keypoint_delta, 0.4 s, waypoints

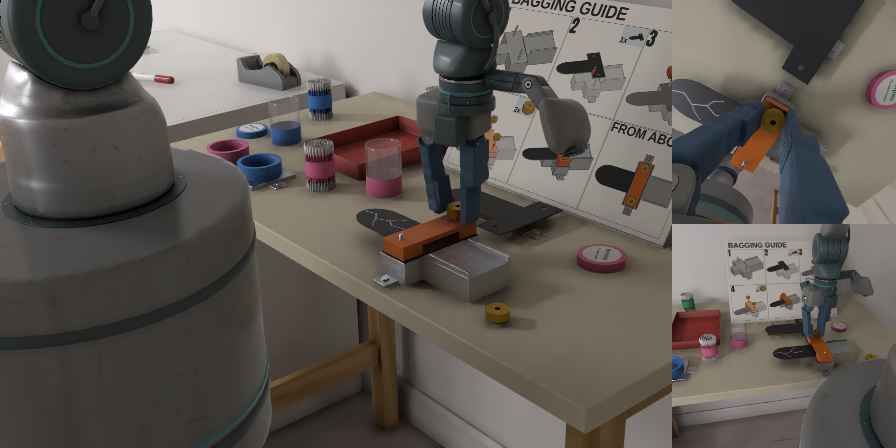R 138 450 1048, 0 100 0, 77 -1 -64, 26. Camera 514, -2 40 92, 100 6 0

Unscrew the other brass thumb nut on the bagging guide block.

R503499508500500471499501532
